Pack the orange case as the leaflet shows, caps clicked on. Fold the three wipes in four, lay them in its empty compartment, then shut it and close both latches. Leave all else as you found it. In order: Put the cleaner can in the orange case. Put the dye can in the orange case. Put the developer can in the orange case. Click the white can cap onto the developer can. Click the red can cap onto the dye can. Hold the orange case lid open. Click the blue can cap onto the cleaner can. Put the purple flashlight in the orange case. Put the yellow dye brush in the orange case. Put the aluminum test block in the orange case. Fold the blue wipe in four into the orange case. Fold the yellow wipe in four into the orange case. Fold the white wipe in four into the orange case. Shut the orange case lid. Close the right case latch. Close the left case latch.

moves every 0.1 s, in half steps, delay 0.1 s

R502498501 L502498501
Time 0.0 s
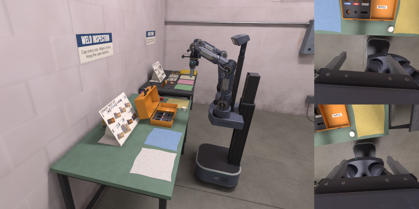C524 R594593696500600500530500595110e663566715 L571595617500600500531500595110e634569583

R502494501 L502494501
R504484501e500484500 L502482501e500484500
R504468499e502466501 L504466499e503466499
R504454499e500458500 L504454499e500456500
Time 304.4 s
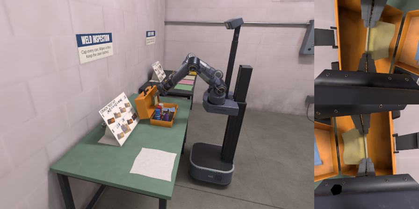C524 R498657677424562481435426517002e588578735 L492658657431567528565574483002e568566593

hold
hold
hold
hold
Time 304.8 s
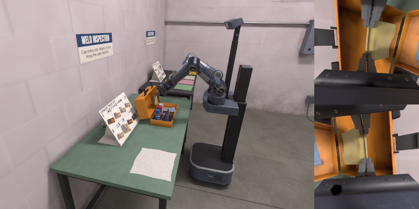C524 R498657677424562481435426517002e588578735 L492658657431567528565574483002e568566593

hold
hold
hold
hold
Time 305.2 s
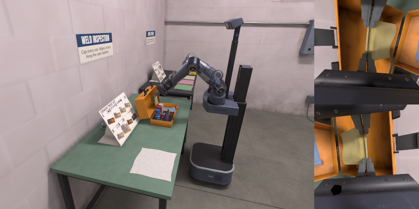C524 R498657677424562481435426517002e588578735 L492658657431567528565574483002e568566593

hold
hold
hold
hold
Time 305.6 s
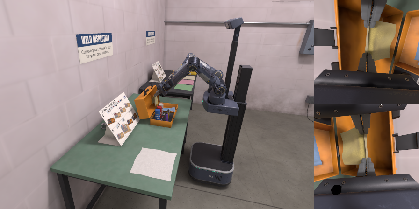C524 R498657677424562481435426517002e588578735 L492658657431567528565574483002e568566593

R499506502 L499506502
R497514503 L497514501
R494518504 L495518502
R495518502 L495518502
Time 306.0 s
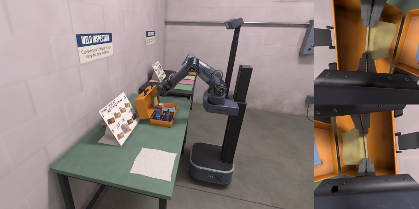C524 R497660677424562481435426517002e587579735 L491660657431567528565574483002e567568593

R499518502 L499516502
R504516499500500500500 L504514501
R511514498499500497500 L511514498501500498500
R518514496499500496500 L519514494499500496500
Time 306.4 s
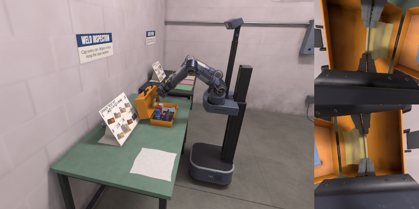C524 R496664677424563481435426517002e586583736 L491664657431567528565574483002e565571593

R527512495499500496500 L528514493499500496500
R531512492498500495500 L530512494498500495500
R532512492498500495500 L531512492498500495500
R532514494499500496500 L532512492498500493500
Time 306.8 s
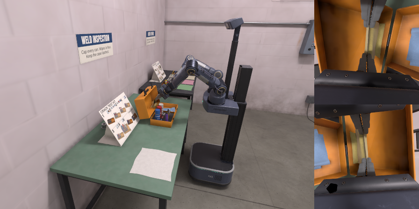C524 R501666676426565480432428518002e586583736 L496667656433569528567572483002e565572591

R532514494499500496500 L532514492498500493500
R532514492498500493500 L532514492498500495500
R531514492498500493500 L531514492498500495500
R531514492498500493500 L531514492498500493500
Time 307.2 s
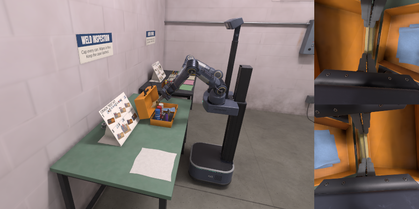C524 R508670674430568480429432518002e586583737 L503670654437573527571568481002e566571590

R530516494498500493500 L530516494499500491500
R530516494496500492500 L530516494498500493500
R531516492497500490500 L530516494498500493500
R532516492499500491500 L532516492496500492500
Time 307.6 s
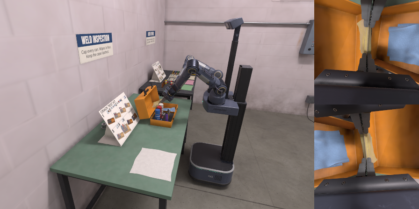C524 R514674673434572478425437520002e586583738 L509674652441577526575564481002e566571590

R530516494498500493500 L531516492496500492500
R532516494498500493500 L530516494499500491500
R530516494499500491500 L530516494499500491500
R528516493497500490500 L528514493496500492500
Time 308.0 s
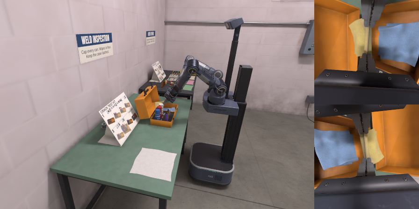C524 R521678671438575478421442520002e586584738 L516678651447581525579558480002e566570590

R528514493497500490500 L528514493496500492500
R527512495497500490500 L527514495497500490500
R525512494497500490500 L525512494498500489500
R525512494497500490500 L524512493498500489500
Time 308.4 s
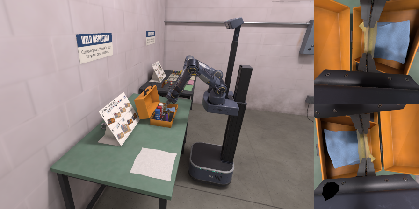C524 R526681670444579476417448522002e586584737 L521681649452585523583552479002e566570591

R525512496497500490500 L524512493497500490500
R525512496497500490500 L525512494497500490500
R523512495497500490500 L525512496497500490500
R523512495498500489500 L524512493495500490500
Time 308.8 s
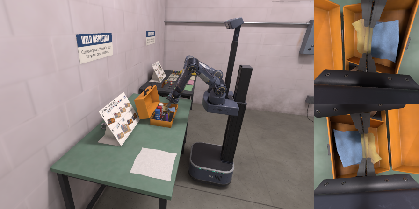C524 R531684668450583474414455523002e585584737 L526684648459589521586545478002e567568593

R523510495498500489500 L524512493496500488500
R521510495498500489500 L521510495496500488500e502488530
R520512497496500486500 L521512495496500486500e501488532
R520512497496500486500 L521512495496500486500e501492528
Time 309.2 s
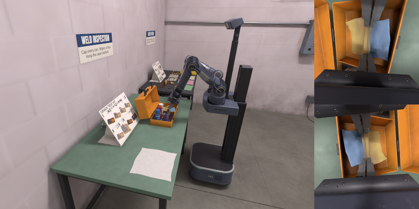C524 R536687667457586473410463523002e585583736 L530687647467592519590537477002e567566598

R523510495496500486500 L521512495496500486500e499496521
R523510495496500486500 L523510495495500485500e497502509
R523508495495500483500 L523508495495500483500e491512488
R523508495496500482500 L524508493496500482500e489520473
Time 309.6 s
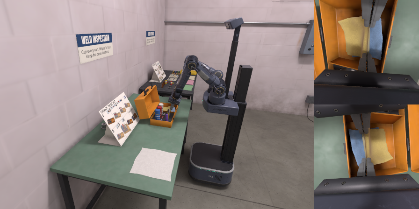C524 R540689666467590470407474524002e585584735 L534690646477596516593526476002e567565602

R516506497496500488500 L517506495498500489500e491518478
hold
R504498501 L504498501
hold
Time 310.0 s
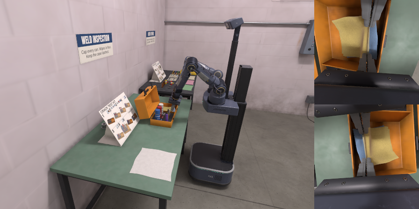C524 R542691666474591468405481525002e584587738 L537691645484598515595519475002e566568598

hold
hold
R504498499 L504498499
R506498500500500500511 L506498500500500500511
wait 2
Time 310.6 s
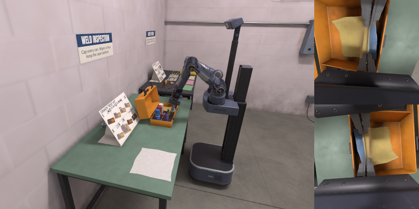C524 R543690665474591468405481525002e585586738 L537691645484598515595519476002e566567598

hold
hold
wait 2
R503498499 L502498501
R503494499 L503494499
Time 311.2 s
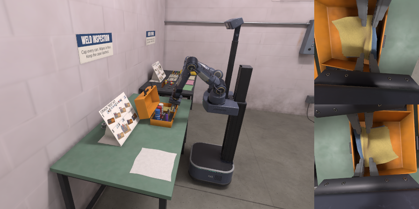C524 R543690666474591468405481525013e585586738 L537691645484598515595519476013e566567598

R502490501 L503490499
R502488501500500500503 L502488501500500500503
R504484499 L504484501
R504480499500500500505 L504480499500500500505
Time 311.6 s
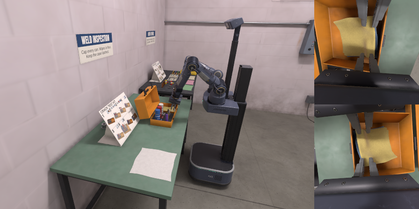C524 R543688665474591468405481525013e585586738 L537689645484598515595519476013e567566597

R506472500 L507472498499500497500
R509464499499500497507 L510464497498500495504
R512450496498500493500 L513452498498500495500
R513438498497500490509 L513440498498500493509
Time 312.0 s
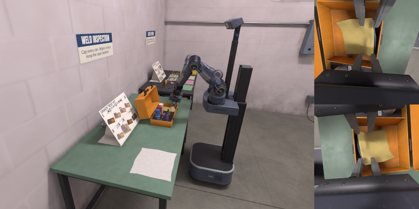C524 R544682665475591468405483525022e587582740 L539682645486598514595517475022e570564594

R511428498496500488500 L511428498498500489500
R511424498497500484508 L510422497495500483509
R510424497496498482500 L511424500494500481500
R509432499495498483500 L510432501496500482500
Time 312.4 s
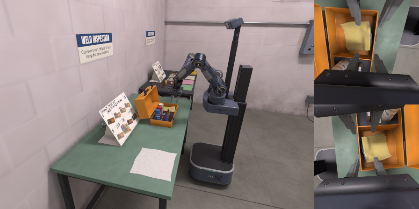C524 R546666665485593466403493525039e591578745 L541666644496599511597507475040e577558588

R506460500497500490500 L506460502
L503488499499500497500
hold
L502500501
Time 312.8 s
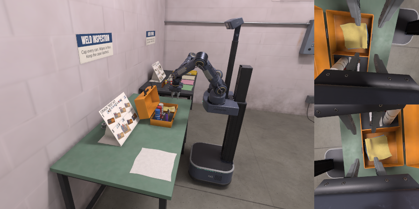C524 R547659665491593464403500525039e593577747 L542659644503599510597500475040e580556587

hold
hold
hold
R502500501
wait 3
B500501500
B500505500
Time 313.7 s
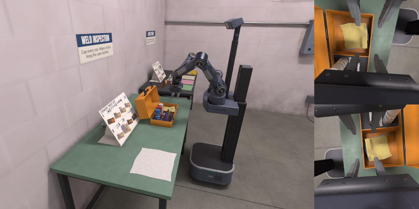C524 R547659665491593464403500525039e593577747 L542659644502599510597500475040e580556587

B500511500
B500517500
B500521500
B499526500
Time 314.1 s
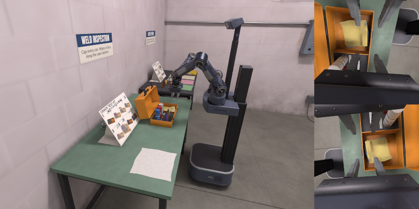C524 R546659661491593464403500525039e592577742 L541659640502599510597500475040e579556583

B499532500
B500537500
B500543500
B499546500
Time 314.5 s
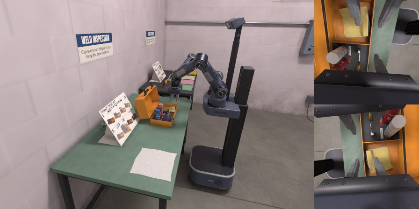C524 R543659648490593464403500525039e589577729 L538659627502599510597500475040e576556570

B499550500
B499554500
L502498501 B499559500
B499560500
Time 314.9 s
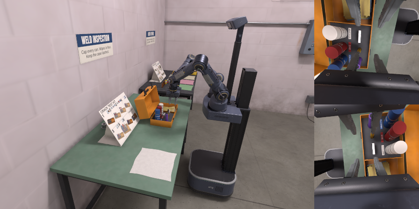C524 R538659629490593464403500525039e584577708 L533659609502600510597500475040e570556548

B499564500
B499566500
B499569500
B499571500
